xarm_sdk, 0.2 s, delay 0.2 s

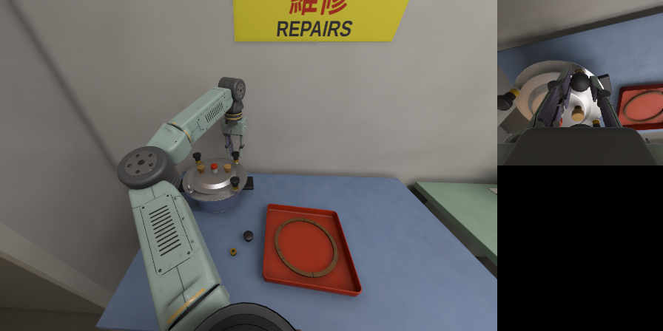R 826 23 181, 0 0 -100, -30 -95 0, 32. Base. Camera 242 -4 561, 79 -4 -61, -5 -100 0
arm.set_servo_cartesian([826.4, 22.9, 181.2, 179.9, -0.1, -17.3])
arm.set_gripper_position(226)
base.move(0.0, 0.0, 0.0)

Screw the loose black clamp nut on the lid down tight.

arm.set_servo_cartesian([826.4, 22.9, 180.3, 179.9, -0.1, -18.7])
arm.set_gripper_position(298)
base.move(-0.1, 0.0, 0.0)
